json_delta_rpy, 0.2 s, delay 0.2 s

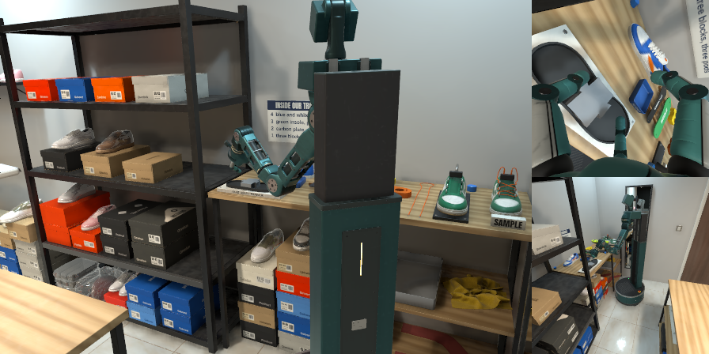R 625 158 116, 61 -49 -62, -30 -87 38, 101, tips 0 -59 153, 50 29 153, -52 30 153. Base. Camera -1122 469 559, 94 -20 -27, -22 -97 -3

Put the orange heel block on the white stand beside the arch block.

{"arm": {"position": {"x": -0.3, "y": -0.1, "z": 1.2}}}
